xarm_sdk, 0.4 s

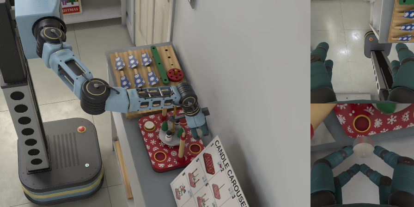R 569 -513 141, 35 -6 -93, 16 99 0, 32, tips 19 -21 131, 19 26 131, -19 1 129, -19 -11 129. L 402 254 320, 0 0 -100, 0 -100 0, 112, tips 19 66 131, 19 -66 131, -19 -66 131, -19 66 131. Base. Camera 125 -1450 1475, 17 63 -76, 97 -22 4
right.set_servo_cartesian([569.2, -512.9, 141.3, 179.9, 20.9, 170.6])
right.set_gripper_position(241)
right.move_thumb(18.9, -21.5, 130.9)
right.move_index(18.6, 26.4, 131.0)
right.move_middle(-18.6, 1.2, 128.6)
right.move_ring(-18.6, -10.8, 128.7)
left.set_servo_cartesian([402.0, 253.6, 319.9, -180.0, 0.1, 0.1])
left.set_gripper_position(850)
left.move_thumb(18.6, 66.1, 131.0)
left.move_index(18.6, -66.1, 131.0)
left.move_middle(-18.6, -66.1, 131.0)
left.move_ring(-18.6, 66.1, 131.0)
base.move(0.0, 0.0, 0.0)

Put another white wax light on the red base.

right.set_servo_cartesian([570.7, -517.1, 68.9, 180.2, 21.2, 168.5])
right.set_gripper_position(130)
right.move_thumb(18.9, -12.9, 128.7)
right.move_index(18.6, 11.4, 127.0)
right.move_middle(-18.6, -5.3, 125.5)
right.move_ring(-18.6, -3.9, 125.6)
left.set_servo_cartesian([402.1, 253.8, 319.8, -180.0, 0.0, 0.1])
base.move(-0.1, 0.0, 0.0)
